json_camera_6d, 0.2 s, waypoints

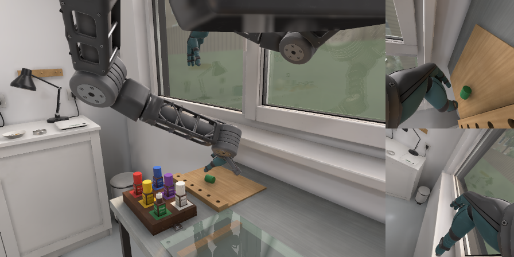R 6 -265 1001, 3 96 26, -27 -24 93, 96, tips 15 -12 123, 21 106 124, 4 106 125, -13 107 122. L 68 134 868, -52 58 63, -65 22 -73, 25, tips 15 -19 124, 15 -74 125, 7 -44 75, -10 -40 66. Camera 432, -3 -96 -27
{"right": {"position": [0.006, -0.265, 1.001], "rotation": [-0.962, 0.103, -0.254, -0.272, -0.244, 0.931], "gripper": 0.096, "thumb": [0.015, -0.012, 0.123], "index": [0.021, 0.106, 0.124], "middle": [0.004, 0.106, 0.125], "ring": [-0.013, 0.107, 0.122]}, "left": {"position": [0.068, 0.134, 0.868], "rotation": [0.560, 0.787, -0.259, -0.649, 0.222, -0.728], "gripper": 0.025, "thumb": [0.015, -0.019, 0.124], "index": [0.015, -0.074, 0.125], "middle": [0.007, -0.044, 0.075], "ring": [-0.010, -0.040, 0.066]}}

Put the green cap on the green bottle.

{"right": {"position": [0.006, -0.265, 1.001], "rotation": [-0.962, 0.103, -0.252, -0.270, -0.244, 0.931], "gripper": 0.096, "thumb": [0.015, -0.012, 0.123], "index": [0.021, 0.106, 0.124], "middle": [0.004, 0.106, 0.125], "ring": [-0.013, 0.107, 0.122]}, "left": {"position": [0.068, 0.136, 0.869], "rotation": [0.561, 0.787, -0.259, -0.647, 0.222, -0.729], "gripper": 0.025, "thumb": [0.015, -0.019, 0.125], "index": [0.015, -0.074, 0.125], "middle": [0.006, -0.044, 0.075], "ring": [-0.010, -0.040, 0.066]}}
